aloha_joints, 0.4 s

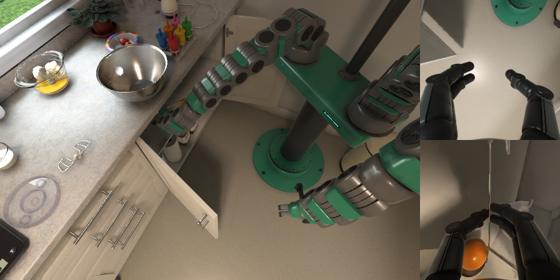R joints -10 34 3 6 122 -26 -69, 746 -431 412, -8 -85 -52, 21 -53 82, 0, tips 0 -9 145, 12 7 146, -12 5 146. L joints 17 13 11 28 -23 12 -35, 478 374 564, -10 -13 -99, -91 42 4, 55, tips 0 36 145, 12 -36 147, -12 -35 146. Camera 804 401 1395, -19 -46 -87, -90 43 -4
[0.304, 0.229, 0.195, 0.494, -0.408, 0.212, -0.613, 0.44, 0.000, 0.036, 0.145, 0.012, -0.036, 0.147, -0.012, -0.035, 0.146, -0.175, 0.599, 0.055, 0.107, 2.126, -0.450, -1.203, 0.00, 0.000, -0.009, 0.145, 0.012, 0.007, 0.146, -0.012, 0.005, 0.146]

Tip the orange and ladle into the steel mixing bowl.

[0.304, 0.229, 0.195, 0.494, -0.408, 0.212, -0.613, 0.44, 0.000, 0.037, 0.145, 0.012, -0.036, 0.146, -0.012, -0.036, 0.146, -0.183, 0.601, 0.060, 0.103, 2.131, -0.455, -1.168, 0.00, 0.000, 0.011, 0.135, 0.012, -0.009, 0.138, -0.012, -0.010, 0.137]
